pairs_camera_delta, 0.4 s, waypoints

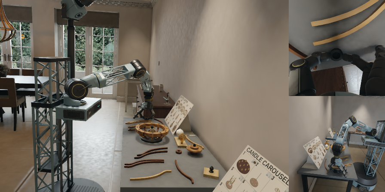R 18 227 2266, -8 98 20, -98 -11 16, 32, tips 0 -30 158, 30 117 163, 0 25 159, -30 116 164. Base. Camera 674, 5 -98 -20

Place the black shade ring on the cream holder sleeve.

position x=+0 y=-2 z=-1 grip=-15 thumb thumb_x=+0 thumb_y=+3 thumb_z=-1 index index_x=+0 index_y=-9 index_z=+6 middle middle_x=+0 middle_y=-5 middle_z=-1 ring ring_x=+0 ring_y=-9 ring_z=+6 | base forward=+0 left=+0 turn_left=+0.0
